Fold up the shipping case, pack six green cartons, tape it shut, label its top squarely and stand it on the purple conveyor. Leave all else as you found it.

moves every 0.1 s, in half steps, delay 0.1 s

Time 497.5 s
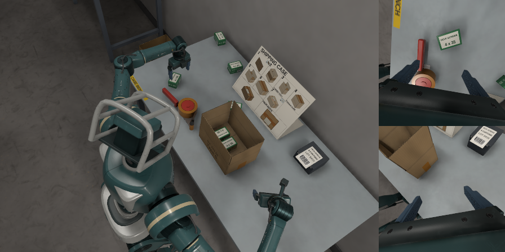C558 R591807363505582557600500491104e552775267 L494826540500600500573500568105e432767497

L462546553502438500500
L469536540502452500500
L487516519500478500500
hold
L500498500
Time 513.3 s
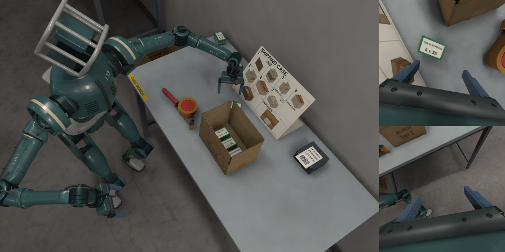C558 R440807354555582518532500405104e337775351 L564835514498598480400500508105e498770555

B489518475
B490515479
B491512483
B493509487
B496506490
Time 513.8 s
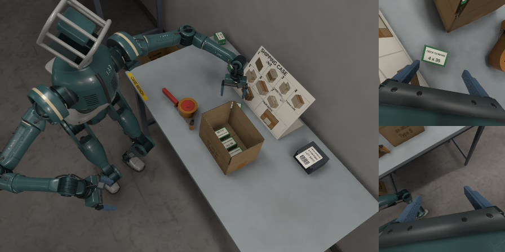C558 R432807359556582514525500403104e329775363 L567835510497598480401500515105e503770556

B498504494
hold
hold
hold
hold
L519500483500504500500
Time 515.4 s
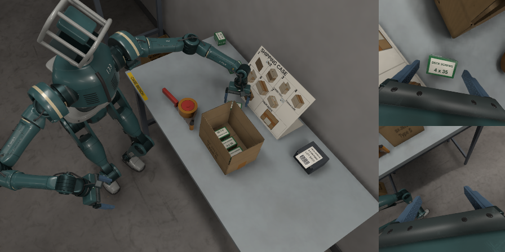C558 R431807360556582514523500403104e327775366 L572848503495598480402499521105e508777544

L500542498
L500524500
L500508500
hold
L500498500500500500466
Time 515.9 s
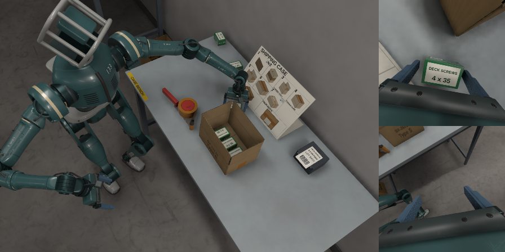C558 R431807360556582514523500403104e327775366 L572855503496598480402500521105e508780542

hold
hold
hold
hold
hold
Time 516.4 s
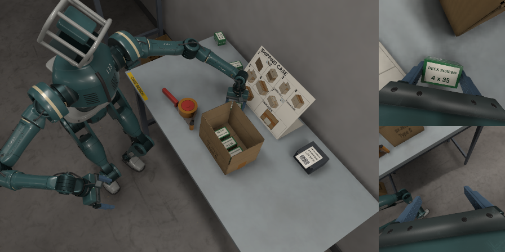C558 R431807360556582514523500403104e327775366 L572855503496598480402500521080e508780542

L502496500
L502474500
L500446500
L498428500
L500426500
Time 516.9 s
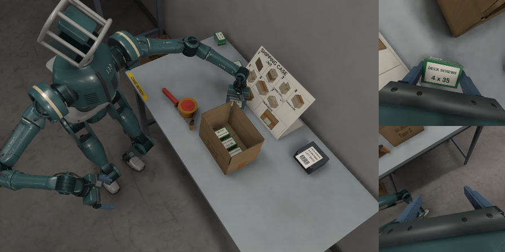C558 R431807360556582514523500403104e327775366 L572846503496598480402500521080e508776546

L500454500
hold
hold
L500500500
L500490498500498500500
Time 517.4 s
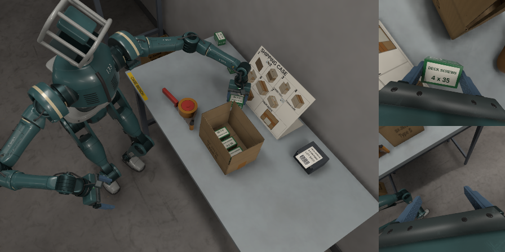C558 R431807360556582514523500403104e327775366 L572840503496598480402500521080e508774547

L499446490500488500500
L497400482500478500500
L495378480500474500500
L496378476502474500500
L495384464502470500500
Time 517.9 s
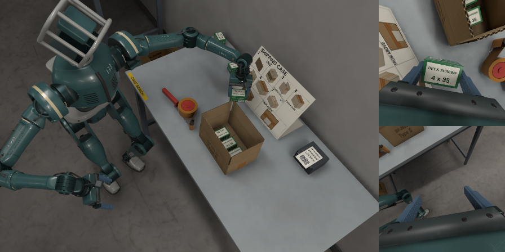C558 R431807360556582514523500403104e327775366 L572819500499598480400500505080e508768549

L490396443500468500500
L484428417500470500500
Re500500500 L480458394500470500500e516480447
L477482382500470500500
L477494378498472500500
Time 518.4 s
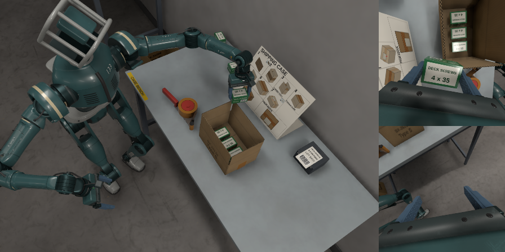C558 R431807360556582514523500403104e327775366 L568799479505598481403500476080e511761541

L477500378498474500500
L477500382498474500500
L478498390498474498500
L483498404498478498500
L490498443498488500500
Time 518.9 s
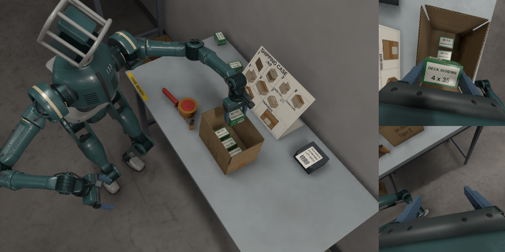C558 R431807360556582514523500403104e327775366 L561799447510598482412500453080e513760520

hold
L500498502
hold
hold
hold
L498534504
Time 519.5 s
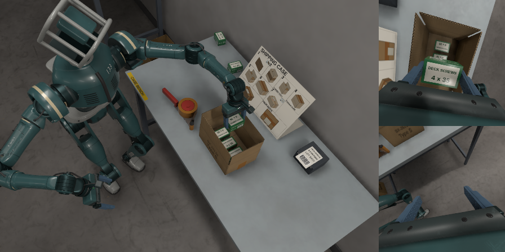C558 R431807360556582514523500403104e327775366 L560799443510598481413500450080e513759514

L493572508502500498500
L496588506
L500584502
L500586500
L500586500
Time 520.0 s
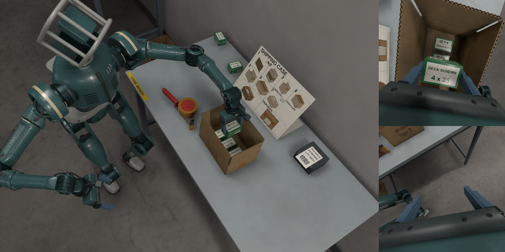C558 R431807360556582514523500403104e327775366 L559816444511598482413501450080e513767516

L500584500
L500576500
L500564502
L500550502
L500534500
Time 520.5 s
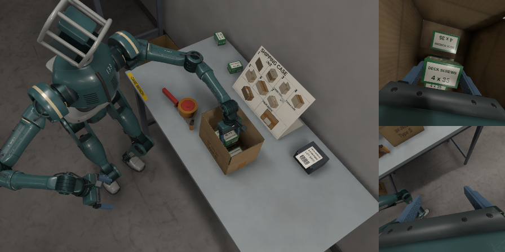C558 R431807360556582514523500403104e327775366 L559837444511598482413501450080e512776515

L500522500
L500512500
hold
hold
L500502500500500500514
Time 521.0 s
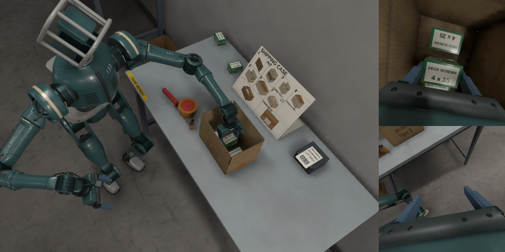C558 R431807360556582514523500403104e327775366 L560843444511598482413500450080e511778514

hold
hold
hold
L500490500
L500446500
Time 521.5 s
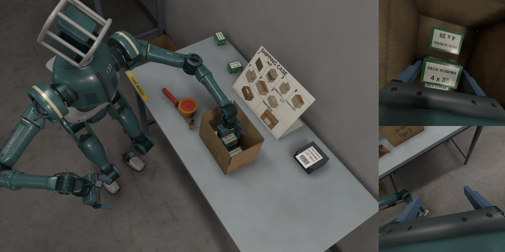C558 R431807360556582514523500403104e327775366 L559843444511598482413500450094e511778514

L500398500
L498374500
L498372502
L500376506
L499386520500496500500
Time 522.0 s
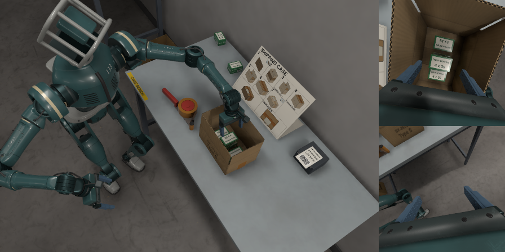C558 R431807360556582514523500403104e327775366 L559815444511598482413501450094e513768517

L499432564502488498500
L502476608502478494500
L503498629503474492500e487498617
L501502628502474494500e475496615
L499502626502476494500
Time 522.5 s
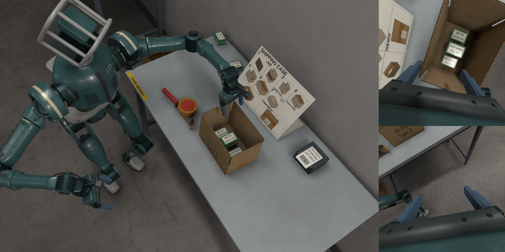C558 R431807360556582514523500403104e327775366 L560802471520597486424506435094e511761541

L498502630502476494510
L498500630502474494500
L499500628503474492500
L499500628503476492500
L501500628501476492500
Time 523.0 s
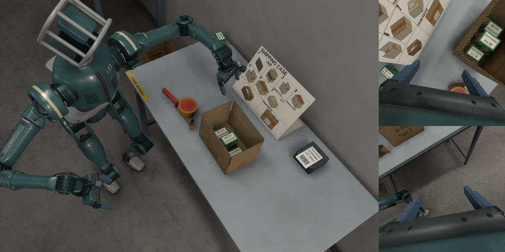C558 R431807360556582514523500403104e327775366 L560802506529596494442512420104e498761568

L501500628501474492500
L499500628501476492500
L499500628499476492500
L498498630499476490500e430498555
L499498628499476490500e432502545
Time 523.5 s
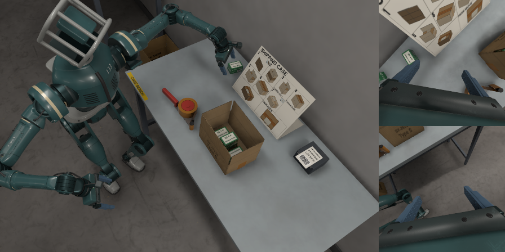C558 R431807360556582514523500403104e327775366 L560801541538593501463516408104e480760585

L499500628499476490500e437504537
L499504628499476490500
L499508628497476488500
L499520626497476488500
L499532624495478486500
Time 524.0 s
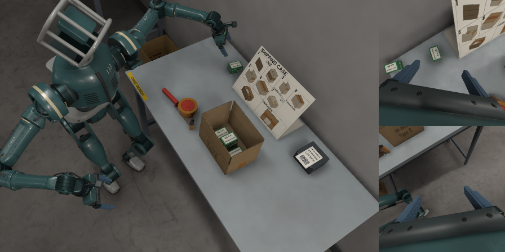C558 R431807360556582514523500403104e327775366 L560803576546588508487515402104e463760594

L499542618495478486500e459512515
L499548616495478486500e469516512
Re500500500 L500552614495478486500e477518506
L498552614495478486500e488524503
L498554614495478486500
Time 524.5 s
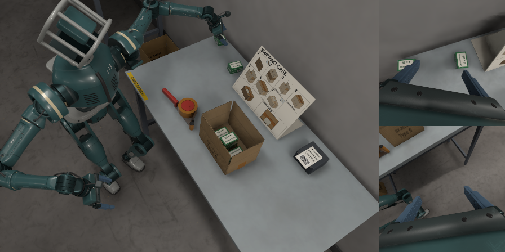C558 R431807360556582514523500403104e327775366 L561815605555583513507511401104e456763596

L497554616495478486500
L500552614495478488500
L500550612495480488500
L500546602495482488500e538550481
L500540588497484488500
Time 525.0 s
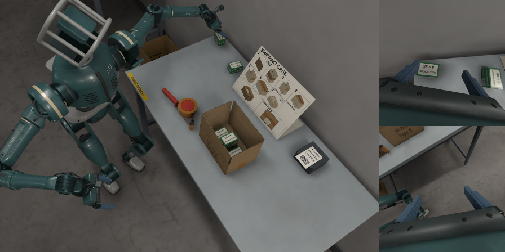C558 R431807360556582514523500403104e327775366 L560829637561577520527503404104e460771594

L502522550499490492500
hold
hold
hold
L502500500
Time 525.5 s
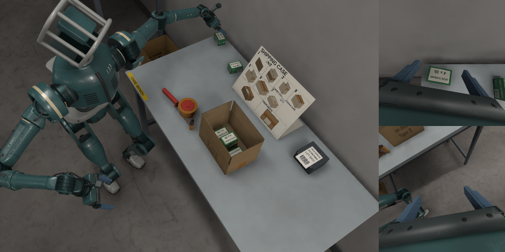C558 R431807360556582514523500403104e327775366 L561834646563574523533500406104e466778591

hold
R500506500 L500504498
R500518500e500518500 L500518498e502518500
R500534500e500532500 L500534500e502534498
R500542500e500538500 L500542502e504540498
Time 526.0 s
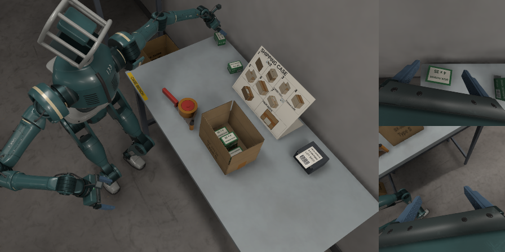C558 R431810360556582514523500403104e327777366 L561836645563574523533500406104e466779591

R500538500e498536500 L500540500e502536500
R500528500e500534498 L500528500e498532502
R500512500e500520498 L500512500e498518502
hold
hold
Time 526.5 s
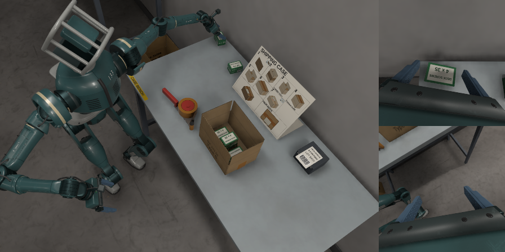C558 R431817360556582514523500403104e327786366 L561844646563574523533500406104e466788591

hold
hold
L504524498
L508546495
L508548497
L502540498
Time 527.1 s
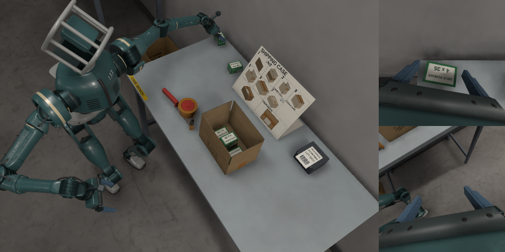C558 R431817360556582514523500403104e327785366 L562849645563574523533500406104e468790589

L500522498
hold
hold
L500500500498500502466
L500500500
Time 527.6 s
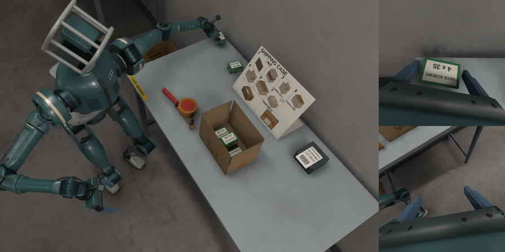C558 R431817360556582514523500403104e327785366 L562854645563574523533500406104e471793587

L500500500500500500500
hold
hold
hold
L500496500
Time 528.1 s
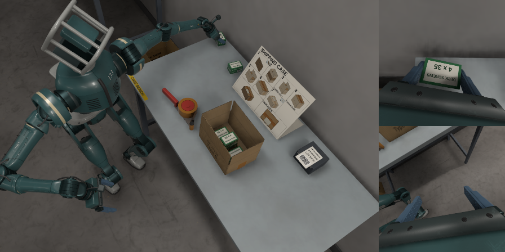C558 R431817360556582514523500403104e327785366 L562854645563574522533500406080e471793587

L500474500
L500446500
L500428500
L500428500
L502454500
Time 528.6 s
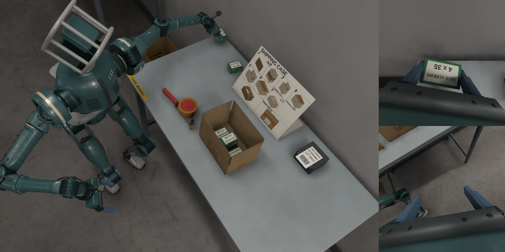C558 R431817360556582514523500403104e327785366 L562845645563575522533500406080e467787590

L500484500
hold
L500500500
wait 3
L500500502
hold
